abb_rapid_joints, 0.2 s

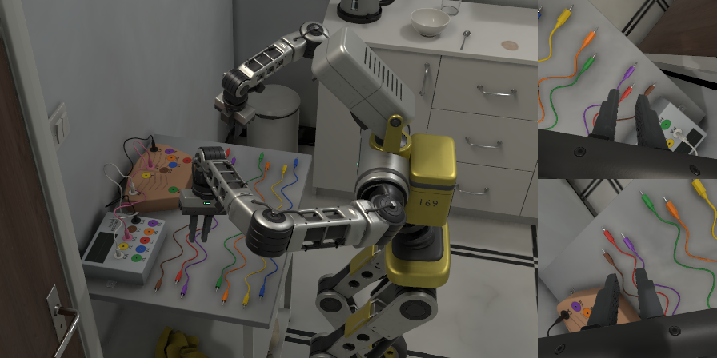R joints 113 39 -108 98 93 -96 -5, 474 -229 169, 10 -28 -95, -86 46 -23, 21. L joints 112 38 -106 98 92 -95 -8, 480 217 170, 13 28 -95, 89 39 24, 20. Torso joints 363. Base. Camera 135 1433 1436, 11 -75 -65, -99 -15 1
T_ROB_R: MoveAbsJ [113.3,39.2,-107.7,98.2,93.2,-95.5,-5.2], vmax, fine, tool0;
T_ROB_R: g_MoveTo 20.5;
T_ROB_L: MoveAbsJ [112.1,37.7,-106.2,98.0,91.6,-95.4,-7.5], vmax, fine, tool0;
T_ROB_L: g_MoveTo 20.1;
Set_torso [363.1];
Set_base [0.0,0.0,0.0];

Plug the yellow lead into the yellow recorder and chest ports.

T_ROB_R: MoveAbsJ [114.1,40.1,-110.0,106.0,93.6,-100.3,-4.5], vmax, fine, tool0;
T_ROB_L: MoveAbsJ [112.9,38.6,-108.7,105.2,91.2,-99.9,-7.9], vmax, fine, tool0;
